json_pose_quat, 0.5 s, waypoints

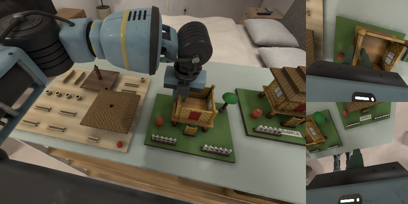R 421 -351 279, 0 -1 -100, -1 -100 1, 0. L 514 -15 109, 16 0 -99, -1 -100 0, 22. Base. Head 12 51. Camera 197 15 460, 61 13 -78, 20 -98 0
{"right": {"position": [0.421, -0.351, 0.279], "rotation": [0.003, 1.000, -0.006, -0.001], "gripper": 0.000}, "left": {"position": [0.514, -0.015, 0.109], "rotation": [0.001, 0.997, -0.005, 0.078], "gripper": 0.022}, "base": [0.000, 0.000, 0.000], "head": [0.201, 0.892]}

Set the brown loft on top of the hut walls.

{"left": {"position": [0.514, -0.014, 0.143], "rotation": [0.001, 0.997, -0.003, 0.078]}}
